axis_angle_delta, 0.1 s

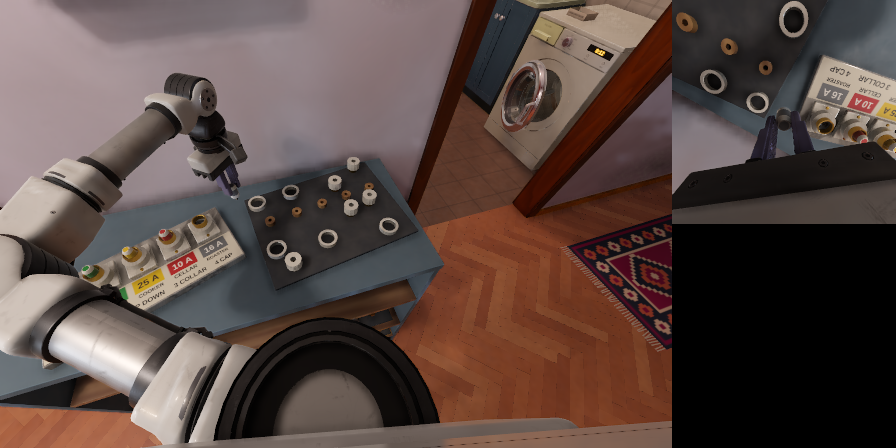R 720 220 950, -1 0 -100, -89 45 1, 20. Base. Camera 244 -5 1419, 60 -4 -80, -6 -100 0

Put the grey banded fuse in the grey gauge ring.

position: -1.6 5.2 -0.1; rotation: 0.91 0.22 0.34 0.2; gripper: 1.0
